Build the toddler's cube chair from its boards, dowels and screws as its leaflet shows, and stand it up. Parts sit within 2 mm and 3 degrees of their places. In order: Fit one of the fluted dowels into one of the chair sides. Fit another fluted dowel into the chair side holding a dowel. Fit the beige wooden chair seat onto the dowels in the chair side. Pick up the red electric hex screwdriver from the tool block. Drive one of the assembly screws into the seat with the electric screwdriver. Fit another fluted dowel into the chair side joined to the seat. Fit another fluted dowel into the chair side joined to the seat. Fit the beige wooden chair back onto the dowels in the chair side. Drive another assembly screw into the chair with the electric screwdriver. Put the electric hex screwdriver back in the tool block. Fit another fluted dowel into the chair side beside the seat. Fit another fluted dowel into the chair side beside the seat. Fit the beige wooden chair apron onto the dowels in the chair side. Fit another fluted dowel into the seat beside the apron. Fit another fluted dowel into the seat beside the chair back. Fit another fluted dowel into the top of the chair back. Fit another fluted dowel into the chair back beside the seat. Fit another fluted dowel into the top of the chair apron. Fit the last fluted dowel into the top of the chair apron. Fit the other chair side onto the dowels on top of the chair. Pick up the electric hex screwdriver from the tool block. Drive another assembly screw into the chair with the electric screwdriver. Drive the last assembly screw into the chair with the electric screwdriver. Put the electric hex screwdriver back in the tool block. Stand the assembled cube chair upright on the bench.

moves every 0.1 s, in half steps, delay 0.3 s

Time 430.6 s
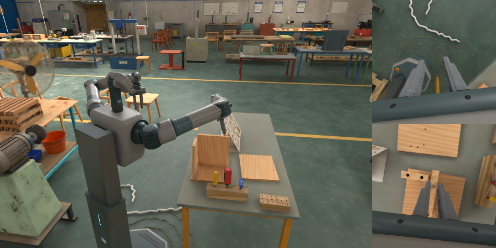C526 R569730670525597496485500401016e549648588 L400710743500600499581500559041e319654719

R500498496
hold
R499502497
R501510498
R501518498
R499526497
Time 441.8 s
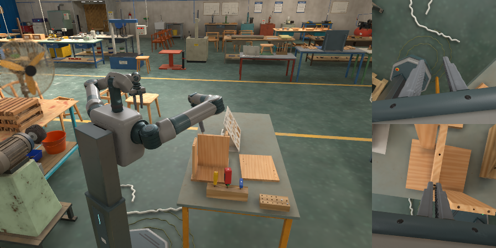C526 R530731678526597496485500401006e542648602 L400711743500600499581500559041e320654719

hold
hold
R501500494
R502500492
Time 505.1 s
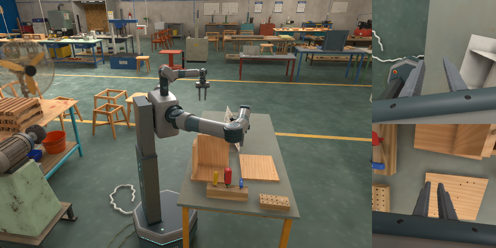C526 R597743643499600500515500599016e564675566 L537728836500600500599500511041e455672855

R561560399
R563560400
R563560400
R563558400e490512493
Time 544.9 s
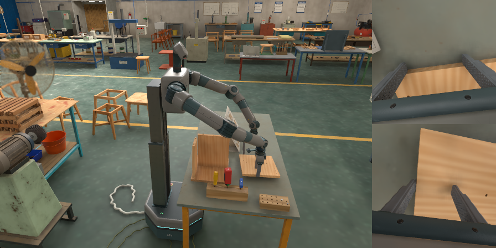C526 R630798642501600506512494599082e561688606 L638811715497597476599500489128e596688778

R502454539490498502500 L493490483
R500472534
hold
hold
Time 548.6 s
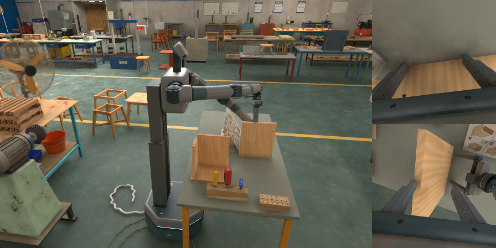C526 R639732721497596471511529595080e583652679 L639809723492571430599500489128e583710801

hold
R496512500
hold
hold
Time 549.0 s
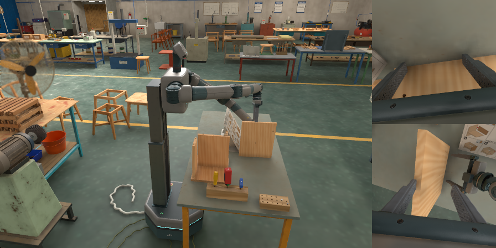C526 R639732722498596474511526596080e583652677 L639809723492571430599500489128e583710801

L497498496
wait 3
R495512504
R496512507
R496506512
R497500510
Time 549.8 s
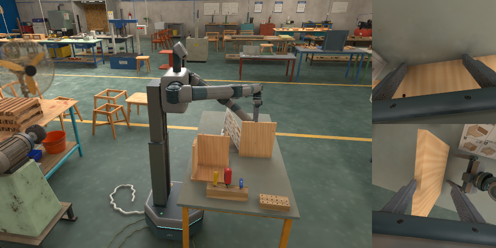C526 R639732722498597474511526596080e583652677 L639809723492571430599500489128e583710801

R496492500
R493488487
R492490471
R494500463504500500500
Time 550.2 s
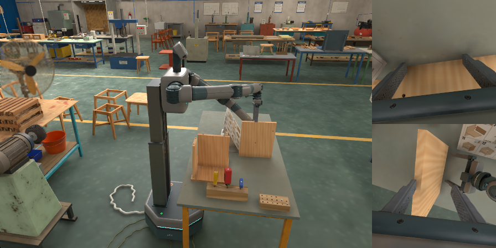C526 R639732723497597474511526596080e583652679 L639809723492571430599500489128e583710801

R502510465510500498500 L496496498
R513514471520500497500 L498496499
R525510473533502497500 L499490506
R531510471540502496470 L499482515
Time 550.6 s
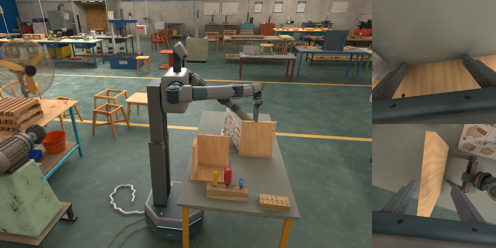C526 R639731720498597476511524597080e584651673 L639809723492571430599500489128e583710801

R524532476533502497500 L500468530
R511562488 L499456540
R501586498 L501448550
R496594503 L502446553
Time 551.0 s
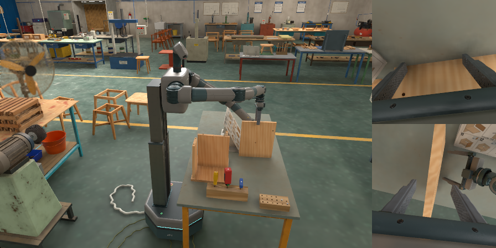C526 R642733716499600492512508599071e584653659 L639808724492571430599500489128e583709803

R497594501 L502454544
R497588496 L500466530
R498570495501500498500 L497480514
R496550495
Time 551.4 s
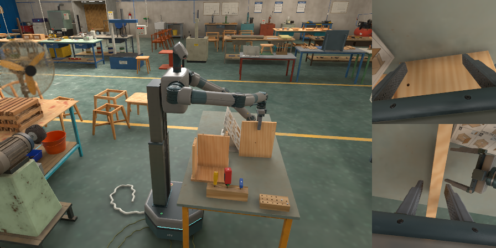C526 R644746714500600500512500599050e584662656 L640800732492571430599500489128e583703813

R496526498 L496496500
hold
hold
R498498499500500500460
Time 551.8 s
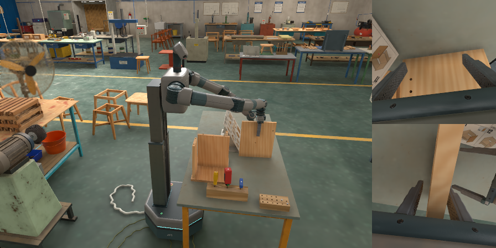C526 R644759714500600500512500599050e583670658 L640796736492571430599500489128e583700817

R496498498500500500460
R496498498500500500460
R496496498500500500483
hold
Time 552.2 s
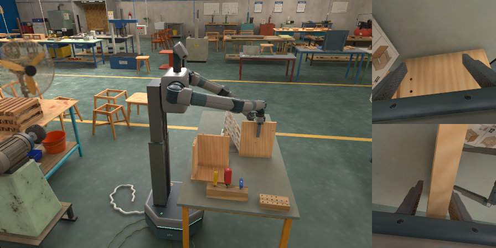C526 R644761714500600500512500599044e583671658 L640796736492571430599500489128e583700817

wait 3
L495488504501504498500
L494476512503508495500
R496484498 L488456528506516492500
R496470498 L482436543509526487500
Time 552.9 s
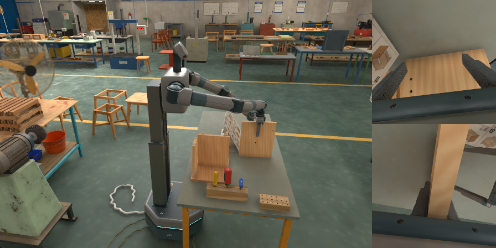C526 R644761714500600500511500599018e583671659 L640796736492571430599500489128e583700817

R496442498 L478414556513536484500
R496412498501500498500 L474398568515542481500
R496390500 L471388573517546480500
R495390497 L469386576517546480500
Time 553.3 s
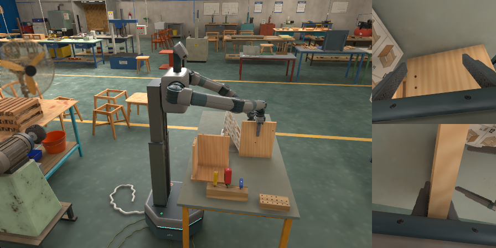C526 R644760714500600500512500599018e583670658 L639791740489573433598497481128e584695822

R496410498 L472386576517548480500
R497436496 L474388577517548480500
R498462499 L474388577516548481500
R496478498 L474388577516548481500
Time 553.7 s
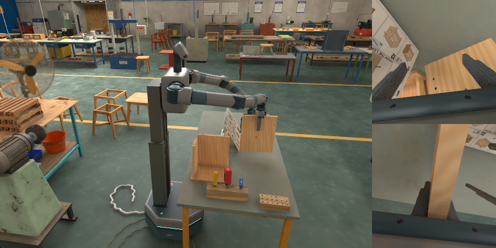C526 R644745714500600500512500599018e584661655 L635773752483581443589488456128e584679834

L473386578517548480500
Re502500510 L476386577517548480500e480422535
L476384577519548481500
L476384577519548481500
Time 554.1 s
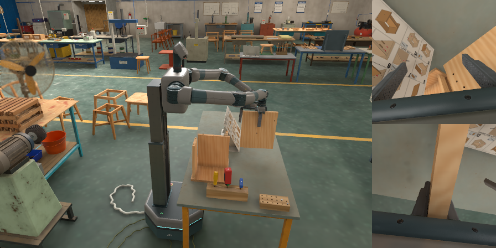C526 R644738714500600500512500599018e584657654 L632754765480588457572483432128e581664843

L476384577519548481500
L477386578517548480500
L478384577517546480500
L478384577517546480500
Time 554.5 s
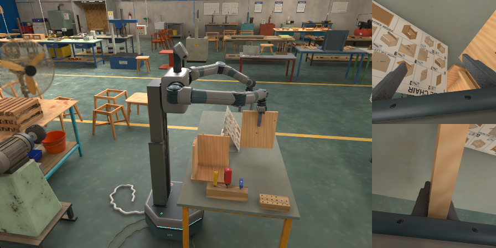C526 R644738714500600500512500599018e584657654 L628735779482594472548483414128e576651851

L479384575517546480500e463450528
L479386575518546482500
L481394567517544484500
L483408559515538485500
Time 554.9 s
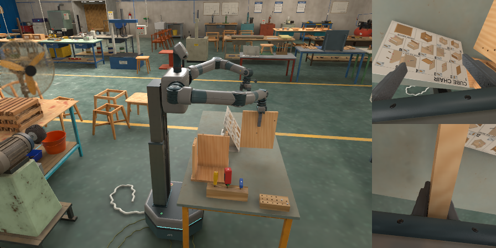C526 R644738714500600500512500599018e584657654 L625716792488598485520488403128e568641858

L487430543510528489500
L492452529506518492500
L493474514
L495488504503504499500
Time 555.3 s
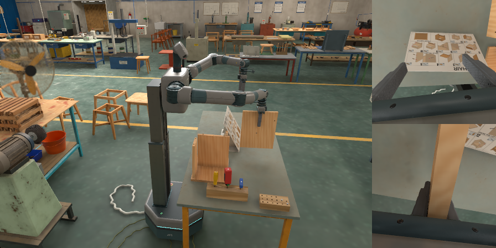C526 R644738714500600500512500599018e584657654 L622699804497600496494496400128e561635864

L496494498
hold
hold
hold
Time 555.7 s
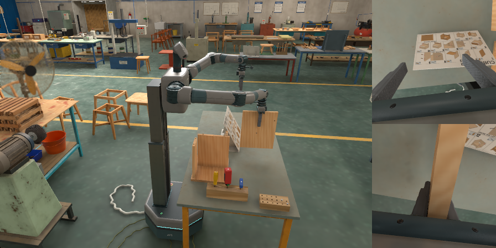C526 R644738714500600500512500599018e584657654 L622693808500600499486499401128e558633866

hold
hold
R494490495 L492496498
hold
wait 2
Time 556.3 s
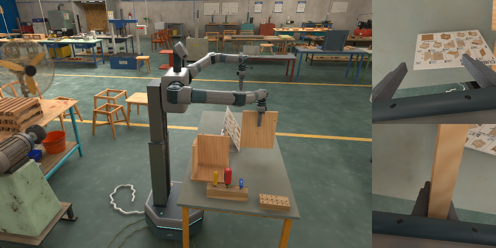C526 R644738714500600500512500599018e584657654 L622693808500600500485500401128e558633865

hold
B499501497
B494505485
B487511468
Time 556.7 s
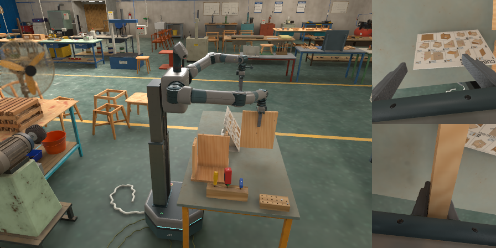C526 R644738714500600500512500599018e584657653 L621693808500600500485500401128e558633866

B481517451
R490486497 B477521441
B475522438
B477520443
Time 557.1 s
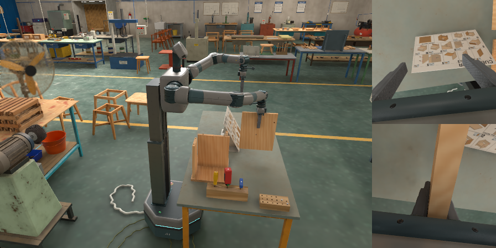C526 R641739706500600500518500598018e579657651 L624693802500600500479500402128e562633864

B482516455
B489510472
hold
hold
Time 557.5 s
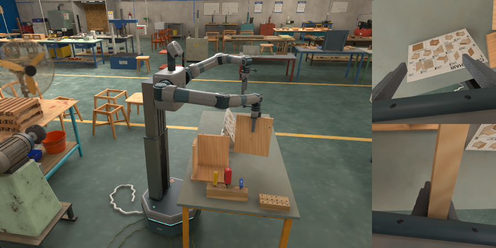C526 R626738688500600500535500594018e556656643 L626692785500600500463500407128e577633856

hold
hold
hold
hold
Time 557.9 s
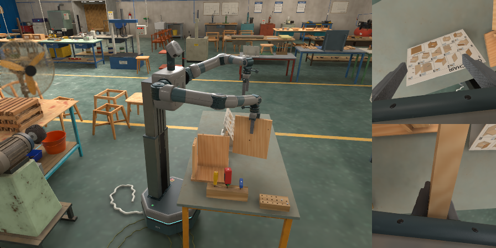C526 R624738684500600500538500593018e550657642 L627693781500600500460500408128e581633853

hold
hold
L497498496
hold
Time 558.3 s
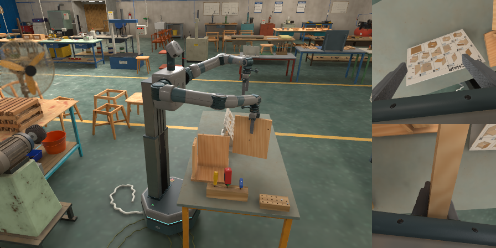C526 R623738684500600500538500593018e550656642 L626692782500600500460500408128e581633854

hold
hold
R494476499
R496460500
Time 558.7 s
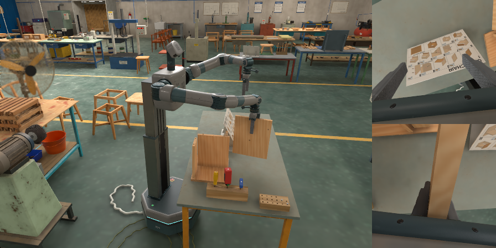C526 R624738684500600500538500593018e550657642 L627693781500600500460500408128e581633853

R496426500
R496398500
R496370500
R496358500
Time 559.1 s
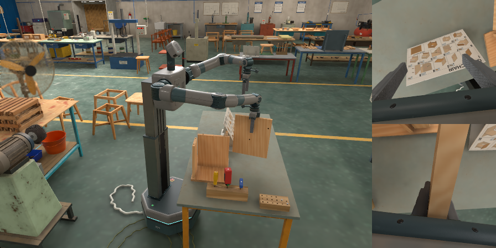C526 R624735684500600500538500593018e550655641 L627693782500600500460500408128e581633853

R496352500
R496352500
R496352500
R496352500
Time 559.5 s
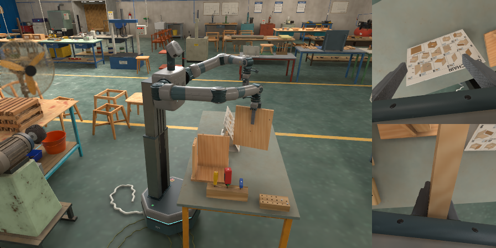C526 R623715684500600500538500593018e549645641 L627693781500600500460500408128e581633853

R496352500
R494350499
R494350499
R494350499
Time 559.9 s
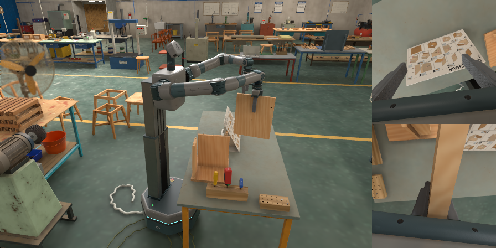C526 R624691684499600500538500593018e548632643 L627693782500600500460500408128e581633853

R494352499
R494356499
R488368498501504503500
R482384495502508505500
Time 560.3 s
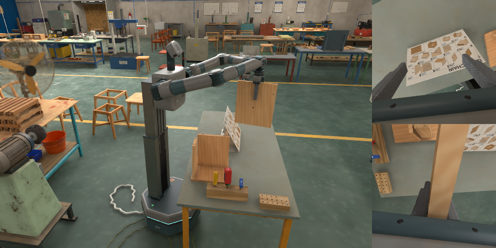C526 R623667684499600500538500593018e547619649 L627693781500600500460500408128e581633853

R470414493503516511500
R458460490504522518500e504492563
R445500485507528526500e501502528
R438526481508534531500e500506500
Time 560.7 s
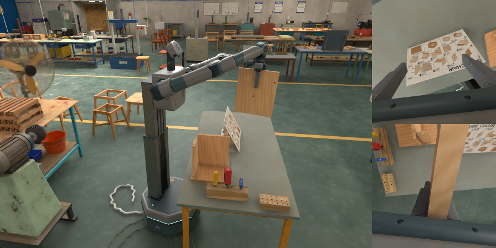C526 R622646684496600501540500592018e546608662 L627693782500600500460500408128e581633853

R427544476509542539500e496506473
R415556474510550546500e492510446
R404566473514554552500e494522420
R401570473514556555500e492536406
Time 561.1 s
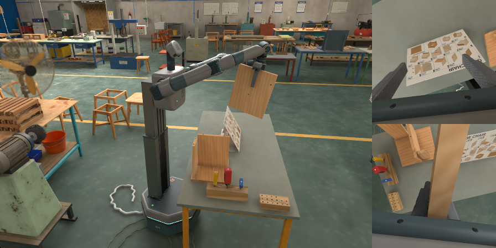C526 R615646682481598508555504583018e546607666 L627693782500600500460500408128e581633853

R406570474516556556500e491550396
R407570474515556557500e485558393
R409568475515556557500e480564391
R411568476515556557500e472568389
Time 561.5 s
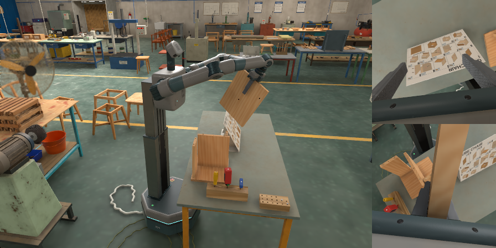C526 R600658679459587526576517562018e543608651 L627693782500600500460500408128e581633853

R414566478517556558500e465570389
R416564479519556559500e458574390
R417564477519556559500e450574393
R420566476517556558500e438586389
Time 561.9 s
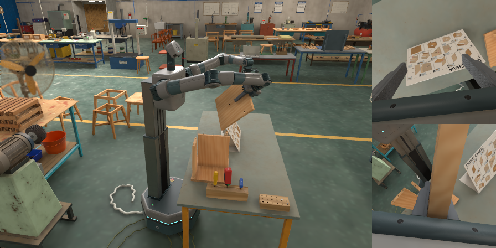C526 R586671675447568550584539537018e538615630 L627693781500600500460500408128e581633853

R423566476518556557500e427594388
R423566474520554558500
R425566475522554558500e406602399
R426566473522556558500e398602406
